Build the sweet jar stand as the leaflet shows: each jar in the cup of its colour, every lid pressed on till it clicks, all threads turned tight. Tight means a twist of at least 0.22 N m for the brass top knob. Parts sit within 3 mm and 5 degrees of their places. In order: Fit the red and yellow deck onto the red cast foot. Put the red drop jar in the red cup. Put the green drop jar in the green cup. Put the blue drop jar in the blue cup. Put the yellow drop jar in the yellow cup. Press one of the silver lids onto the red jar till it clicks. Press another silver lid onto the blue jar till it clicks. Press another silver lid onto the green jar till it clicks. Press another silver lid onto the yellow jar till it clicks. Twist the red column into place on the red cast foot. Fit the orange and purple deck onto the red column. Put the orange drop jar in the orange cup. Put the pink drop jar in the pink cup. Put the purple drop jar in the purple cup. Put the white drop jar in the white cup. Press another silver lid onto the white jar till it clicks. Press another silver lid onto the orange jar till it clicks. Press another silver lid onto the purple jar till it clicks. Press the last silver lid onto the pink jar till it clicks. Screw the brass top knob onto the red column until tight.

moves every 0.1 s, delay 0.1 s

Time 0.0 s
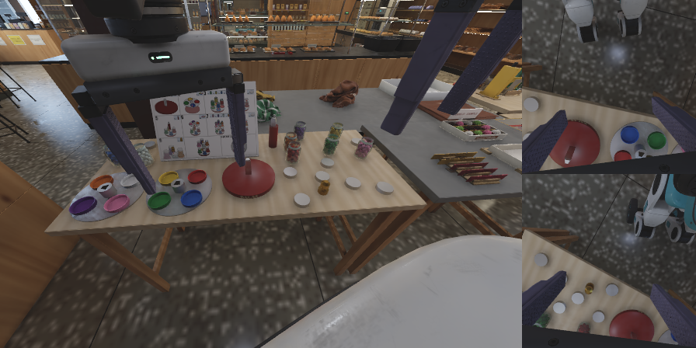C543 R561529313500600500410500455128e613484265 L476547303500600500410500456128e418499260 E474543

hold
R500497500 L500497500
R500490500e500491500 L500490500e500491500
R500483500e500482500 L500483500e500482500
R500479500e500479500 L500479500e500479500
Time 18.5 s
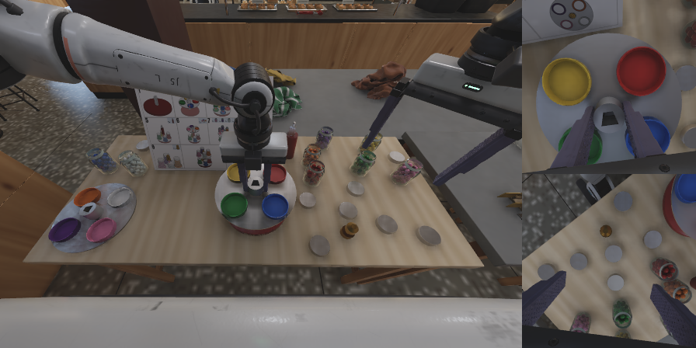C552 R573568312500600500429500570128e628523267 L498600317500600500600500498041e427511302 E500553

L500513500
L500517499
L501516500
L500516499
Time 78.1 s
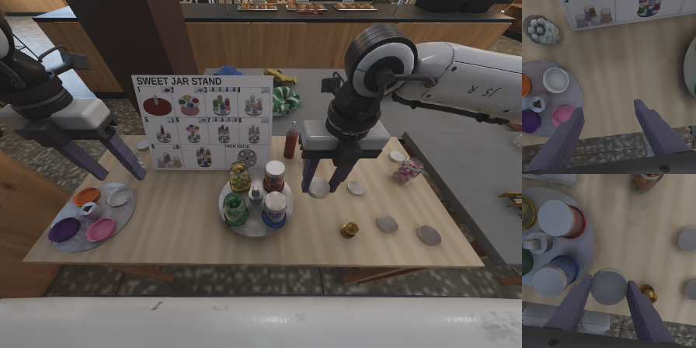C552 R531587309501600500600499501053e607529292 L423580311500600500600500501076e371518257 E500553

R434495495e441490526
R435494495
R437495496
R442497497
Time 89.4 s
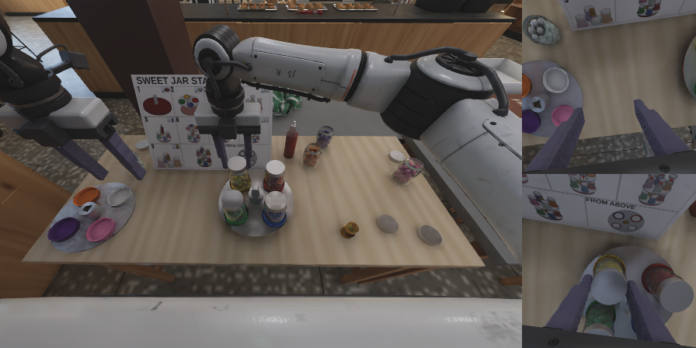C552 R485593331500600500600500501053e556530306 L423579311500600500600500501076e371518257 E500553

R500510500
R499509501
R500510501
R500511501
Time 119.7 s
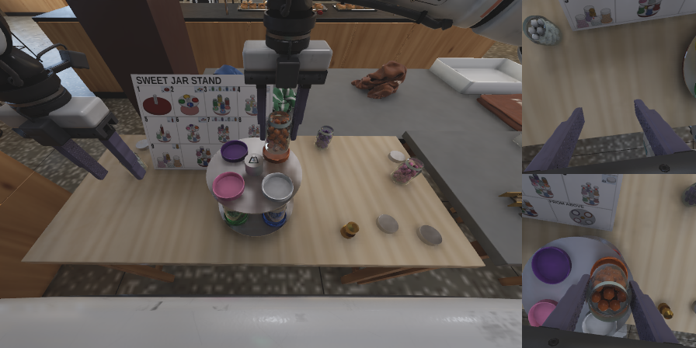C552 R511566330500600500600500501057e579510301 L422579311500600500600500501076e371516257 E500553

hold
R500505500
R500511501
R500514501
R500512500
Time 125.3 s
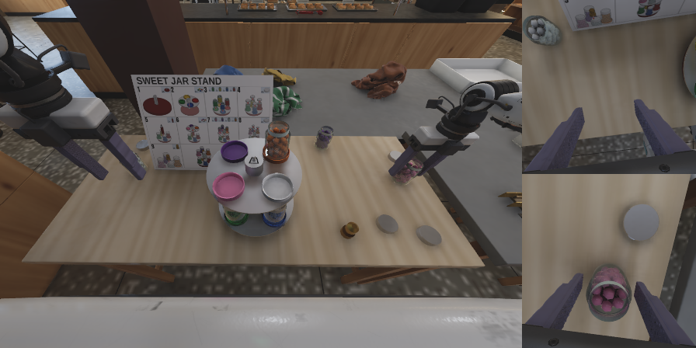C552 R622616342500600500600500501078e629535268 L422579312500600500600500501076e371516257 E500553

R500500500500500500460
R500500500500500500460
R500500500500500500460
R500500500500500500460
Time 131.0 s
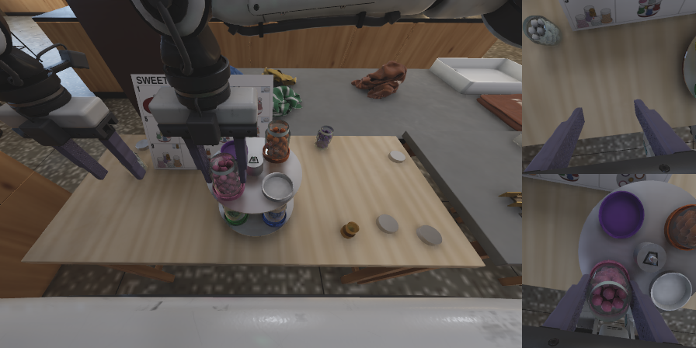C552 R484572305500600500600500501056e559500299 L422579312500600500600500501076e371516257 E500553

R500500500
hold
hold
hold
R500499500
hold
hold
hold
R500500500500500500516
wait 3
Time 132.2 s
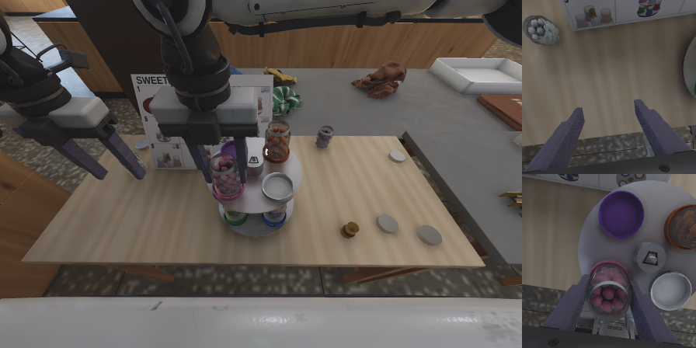C552 R484572305500600500600500501065e559500299 L422579312500600500600500501076e371516257 E500553

hold
R500495500
R500487500
R502474502
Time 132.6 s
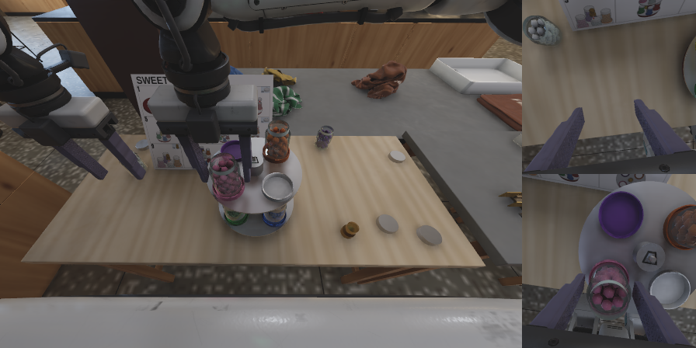C552 R484570305500600500600500501072e559500299 L422579311500600500600500501076e371516257 E500553

R505462504500500500506
R510459510501500500500
R519464518502500500500
R529475529503500500500
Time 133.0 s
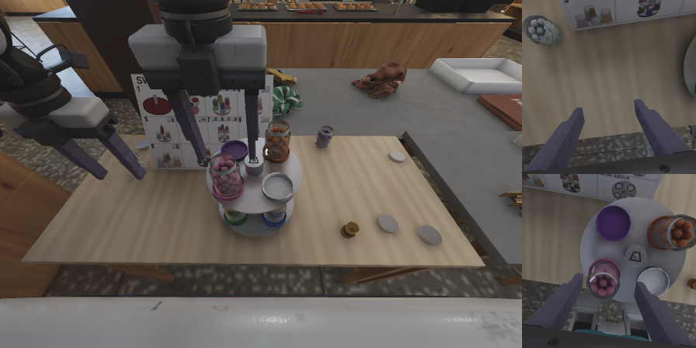C552 R487555308500600501600500501078e561495296 L422579312500600500600500501076e371516257 E500553

R538488539503500499500
R544498544503500499500
R546504546504500500500
R546506547505500500500
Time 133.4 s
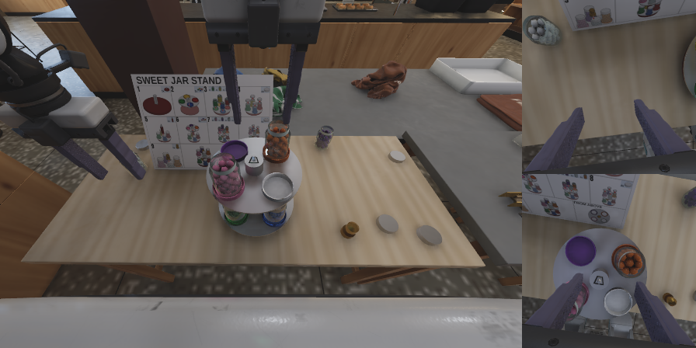C552 R504550325500600506600500501078e572495295 L422579311500600500600500501076e371516257 E500553

R546506547505500499500
R546507546504500499500
R546507546504500500500
R546507547505500500500
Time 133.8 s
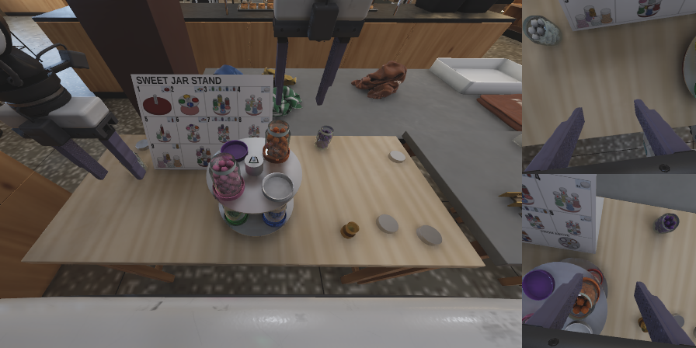C552 R525553346500599512600500501078e584500295 L422579311500600500600500501076e371516257 E500553

R546506547505500500500
R545510546505501499500
R544516545505501499500
R541526542505500500500
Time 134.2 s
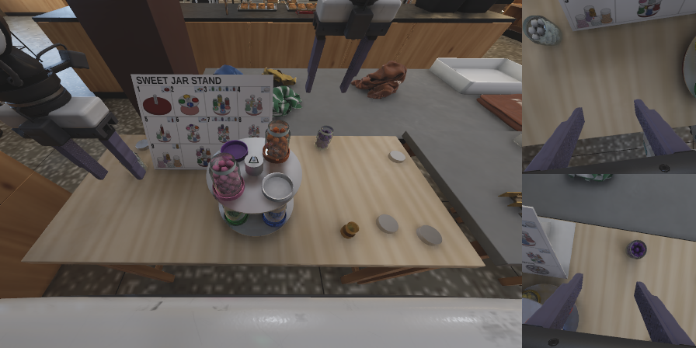C552 R547558369500598519600500500078e590507296 L422579312500600500600500501076e371516257 E500553

R536537538504500500500
R529548530503500500500
R520555523503500500500
R512556514e505523503
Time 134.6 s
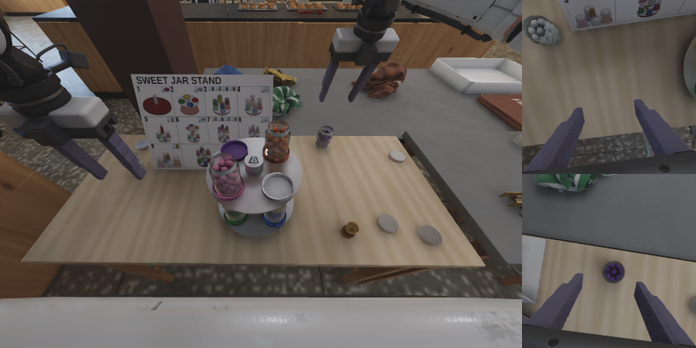C552 R560575381499598522600500501078e592515298 L422579311500600500600500501076e371516257 E500553

R505552507502500500500
R501541503
R499528501
R499515500
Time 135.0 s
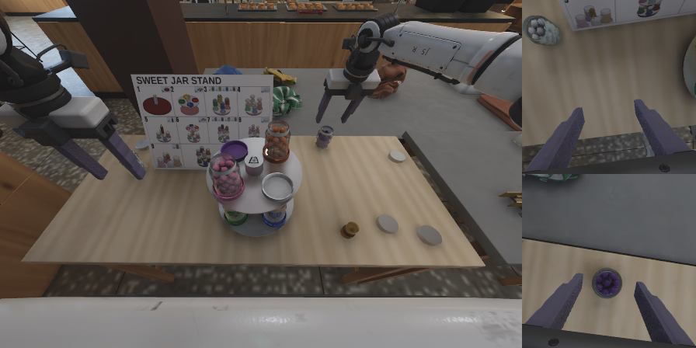C552 R562595384500597523600500501078e593525299 L422579311500600500600500501076e371516257 E500553

hold
R500501500
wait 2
R500506500
R500516500
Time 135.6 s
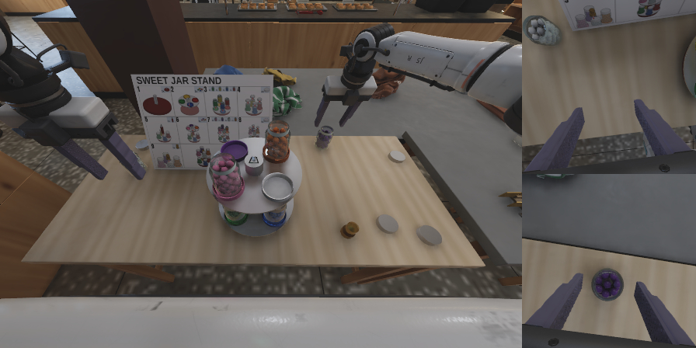C552 R562598384500597524600500501078e593527300 L422579311500600500600500501076e371516257 E500553

R500526500
R500532500
R500530501
R499526501
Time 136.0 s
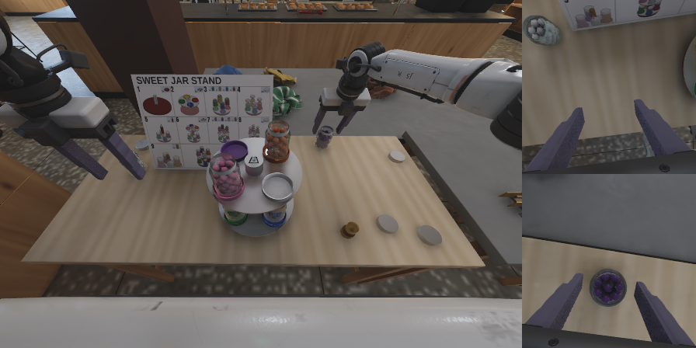C552 R562610384500597524600500501078e593533300 L422579311500600500600500501076e371516257 E500553

R499517500
hold
hold
R500499500500500500460
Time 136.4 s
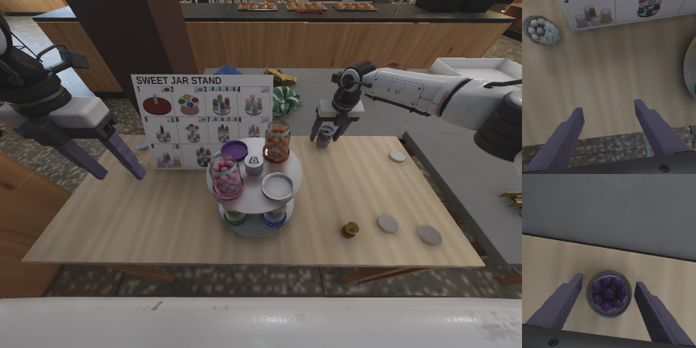C552 R562616384500597524600500501078e592535301 L422579311500600500600500501076e371516257 E500553

R500500500500500500460
R500500500500500500460
R500500500
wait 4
R500500500500500500460
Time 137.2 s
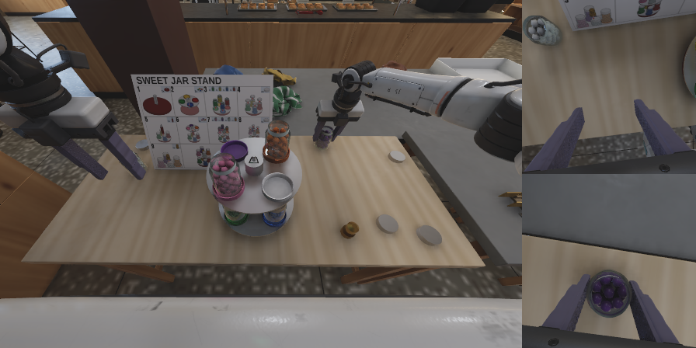C552 R562616384500597524600500501057e592535301 L422579311500600500600500501076e371516257 E500553

R500500500500500500490
R500500500500500500490
R500500500500500500490
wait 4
R500491500
R500480500
R498464499
R494453496
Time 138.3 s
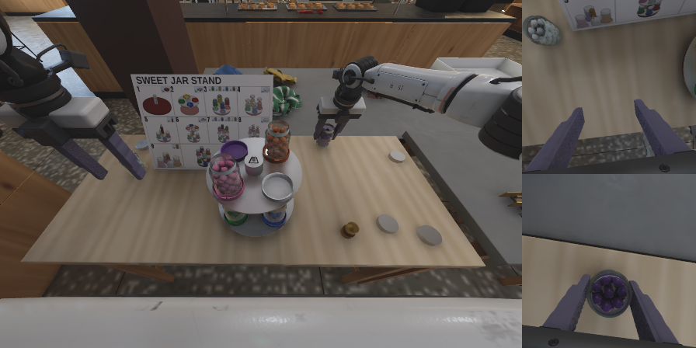C552 R562612384500597524600500501056e593533300 L422579311500600500600500501076e371516257 E500553

R486445491
R478444485
R468448479
R461454474
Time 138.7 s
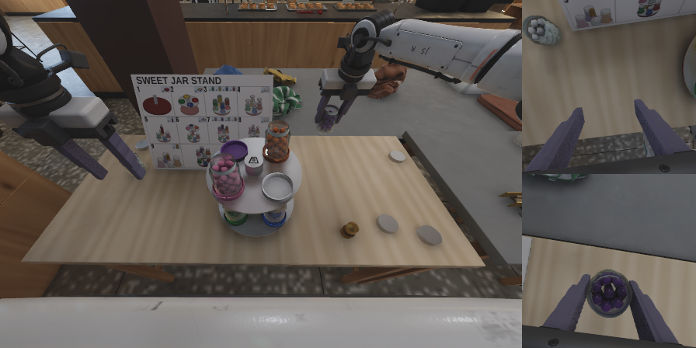C552 R556589380500597524600500501056e594522299 L422579311500600500600500501076e371516257 E500553

R457460471e489472498
R455462470e485474499
R454463470e482477500
R455463470
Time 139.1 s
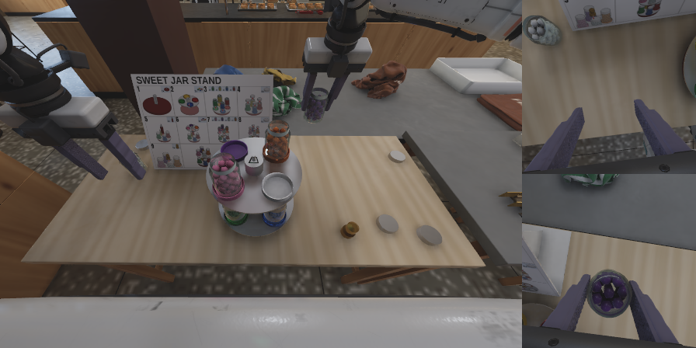C552 R538571368500597524600500501056e590511298 L422579311500600500600500501076e371516257 E500553

R455463470
R454463470
R455463470
R455463470
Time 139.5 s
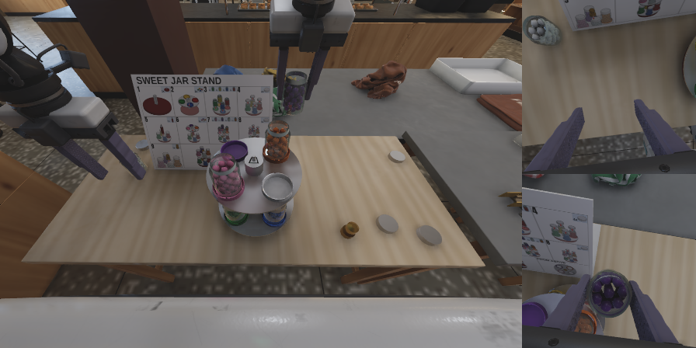C552 R518555355500597524600500501056e580501297 L422579311500600500600500501076e371516257 E500553

R454467469
R454474469
R459489473
R465505477500500500500
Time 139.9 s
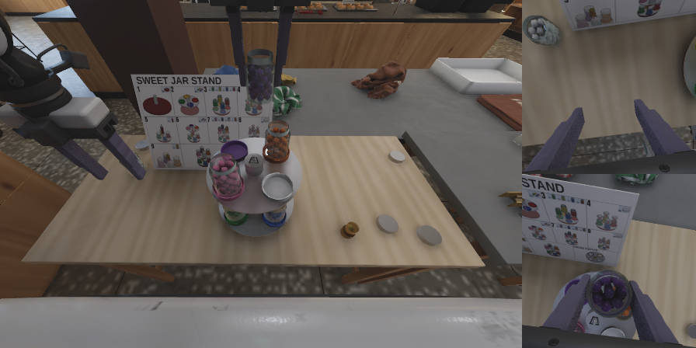C552 R498541341500597524600500501056e565493295 L422579311500600500600500501076e371516257 E500553

R473525482
R480540487
R489547493
R495545497
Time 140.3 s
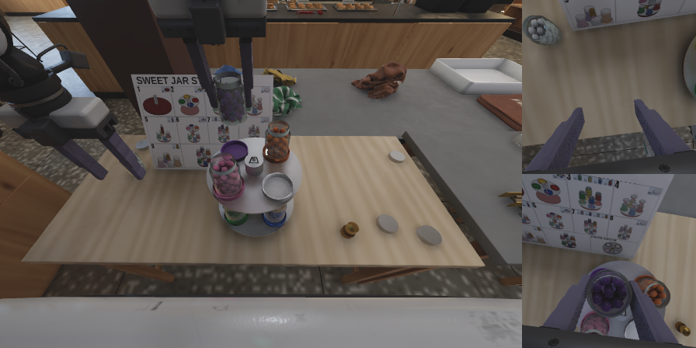C552 R486550333500597524600500501056e557494296 L422579311500600500600500501076e371516257 E500553

R498535498
R500522499
R500510500
hold
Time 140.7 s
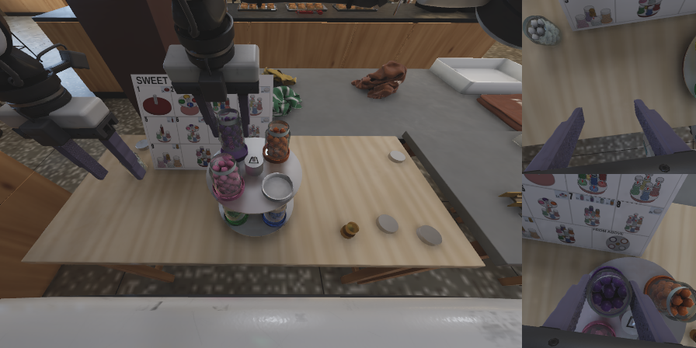C552 R484566332500597524600500501056e558501299 L422579311500600500600500501076e371516257 E500553

hold
hold
R501505500
R501511499
R500513499e500502501
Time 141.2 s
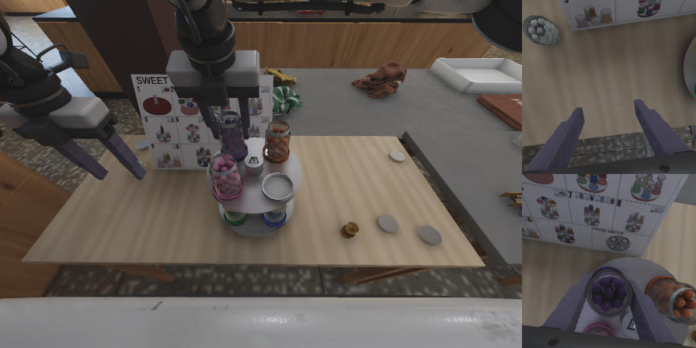C552 R484568332500597524600500501056e558501300 L422579312500600500600500501076e371516257 E500553

R500510500
R500505500
hold
R500501500
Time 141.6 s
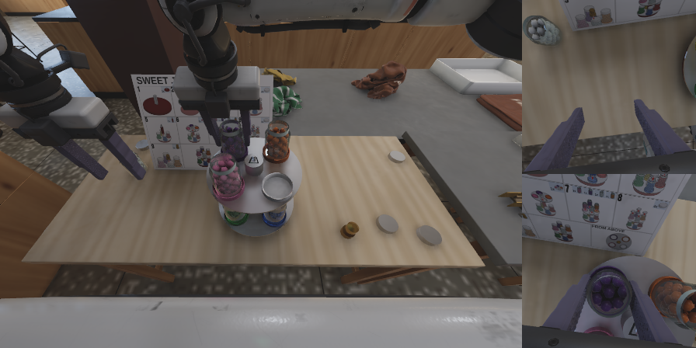C552 R484572332500597524600500501056e558502300 L422579312500600500600500501076e371516257 E500553

hold
R500501500500500500516
hold
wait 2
R500499500 L499500501
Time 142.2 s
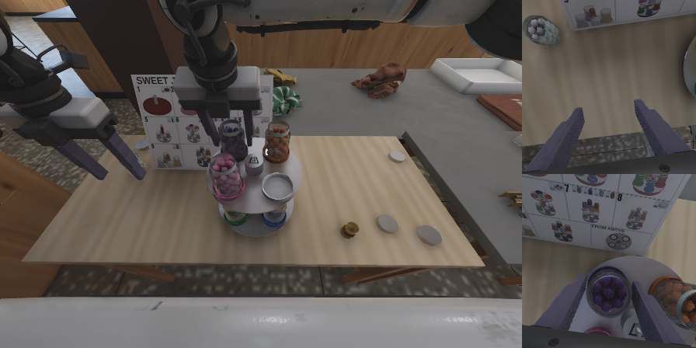C552 R484572332500597524600500501072e558503300 L422579311500600500600500501076e371516257 E500553

R500491500 L494502507500501500500
R500481500 L488504515500503500500
R502467500 L480508525500505500500
R505457499500500500504 L472511534500507500500
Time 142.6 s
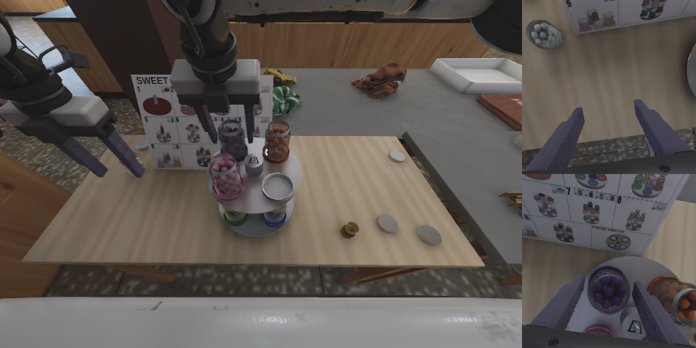C552 R484568332500597524600500501072e558501299 L420580315500600500600500498076e371517258 E500553

R513455498499500500500 L465513542500508500500
R523460495498500500500 L461514547501509500500
R536473492497500499500 L461514548501509501500
R547487490496500499500 L463514546501509501500
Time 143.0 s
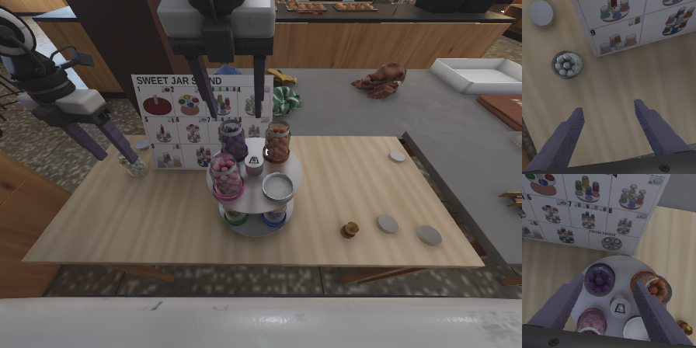C552 R490550331499597523600501501076e563494296 L405586332501600499599499487076e374518264 E500553

R555501488495500500500 L470518538501507501500e515502523
R560512487495500500500 L478521527501505501500
R562518486495500499500 L488520516
R562519486494500499500e554516483 L495518507
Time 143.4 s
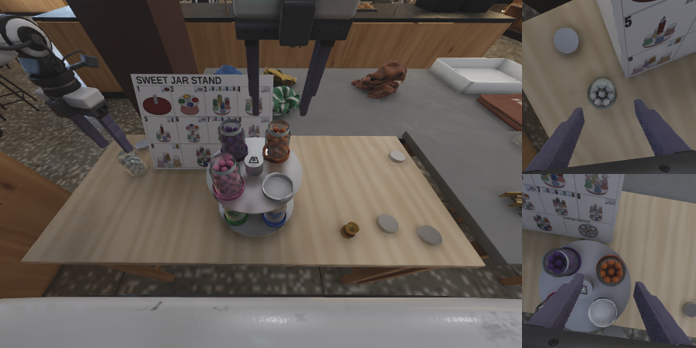C552 R513548326499599517600501501076e584495292 L392593348500600499597499476076e380520275 E500553

R561520486494500499500e552518479 L499511502501501500500
R561520486494500499500e549520476 L500503501501501500500
R561520486494500499500
R561520487494500499500
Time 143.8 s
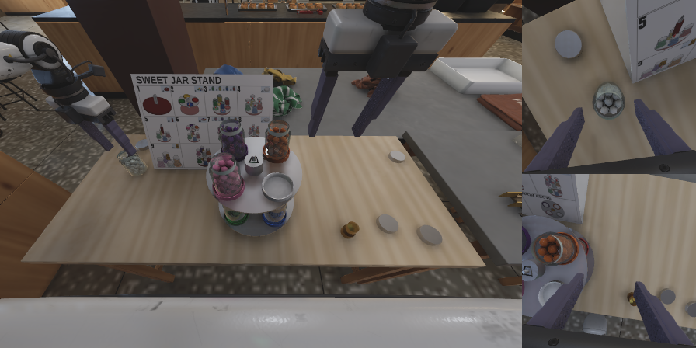C552 R540556320499600510600500501076e608503283 L391598350500600500597499475076e381522276 E500553

R558521487495501499500
R552524488496501499500
R539530491496500499500
R525534495
